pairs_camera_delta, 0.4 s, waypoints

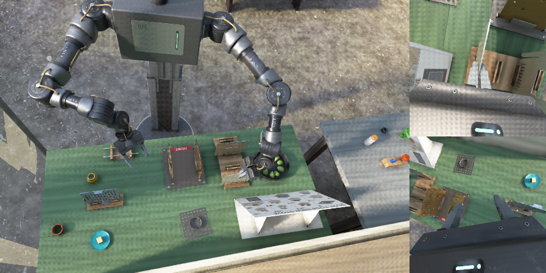R -286 99 1215, 28 79 54, -75 53 -38, 70. L 179 200 1440, -51 47 72, -18 -88 45, 2. Base. Camera 1460, 11 -47 -87

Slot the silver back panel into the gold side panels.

R: position x=+0 y=+0 z=+0 | L: position x=-62 y=-66 z=-113 rotation rx=+0.0 ry=-0.1 rz=-0.1 grip=-2 | base forward=+0 left=+0 turn_left=+0.0
